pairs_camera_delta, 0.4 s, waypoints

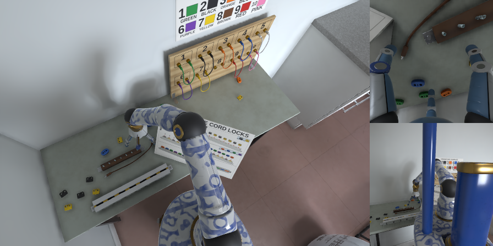R -234 71 1030, -9 38 92, -91 -40 7, 142, tips 0 -82 146, 71 41 147, -71 41 147. Base. Camera 1016, 4 -41 -91

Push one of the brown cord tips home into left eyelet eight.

position x=+0 y=+7 z=+17 rotation rx=+0.1 ry=+0.1 rz=+0.2 index index_x=+0 index_y=+0 index_z=+0 middle middle_x=+0 middle_y=+0 middle_z=+0 | base forward=+0 left=+0 turn_left=+0.0
